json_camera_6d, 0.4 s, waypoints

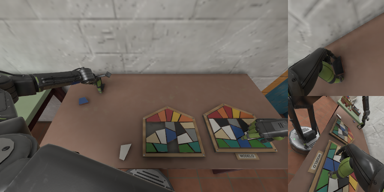R 480 190 516, 0 61 79, -99 -11 8, 44, tips 15 6 125, 15 87 125, 6 44 74, -10 40 66, -21 39 59. L -291 -61 794, 0 61 79, 23 77 -60, 44, tips 15 -7 124, 15 -87 125, 6 -44 74, -10 -40 66, -21 -39 59. Base. Camera 606, 0 -62 -79
{"right": {"position": [0.480, 0.190, 0.516], "rotation": [-0.133, 0.782, -0.609, -0.991, -0.106, 0.081], "gripper": 0.044, "thumb": [0.015, 0.006, 0.125], "index": [0.015, 0.087, 0.125], "middle": [0.006, 0.044, 0.074], "ring": [-0.010, 0.040, 0.066], "little": [-0.021, 0.039, 0.059]}, "left": {"position": [-0.291, -0.061, 0.794], "rotation": [0.974, -0.177, 0.140, 0.226, 0.771, -0.596], "gripper": 0.044, "thumb": [0.015, -0.007, 0.124], "index": [0.015, -0.087, 0.125], "middle": [0.006, -0.044, 0.074], "ring": [-0.010, -0.040, 0.066], "little": [-0.021, -0.039, 0.059]}, "base": [0.000, 0.000, 0.000]}

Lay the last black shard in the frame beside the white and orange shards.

{"right": {"position": [0.480, 0.190, 0.516], "rotation": [-0.134, 0.782, -0.609, -0.991, -0.107, 0.080], "gripper": 0.044, "thumb": [0.015, 0.007, 0.124], "index": [0.015, 0.088, 0.125], "middle": [0.006, 0.044, 0.074], "ring": [-0.010, 0.040, 0.066], "little": [-0.021, 0.039, 0.058]}, "left": {"position": [-0.291, -0.061, 0.794], "rotation": [0.974, -0.177, 0.140, 0.226, 0.771, -0.596], "gripper": 0.022, "thumb": [0.016, -0.015, 0.124], "index": [0.016, -0.078, 0.125], "middle": [0.006, -0.044, 0.074], "ring": [-0.010, -0.040, 0.066], "little": [-0.021, -0.039, 0.060]}, "base": [0.000, 0.000, 0.000]}
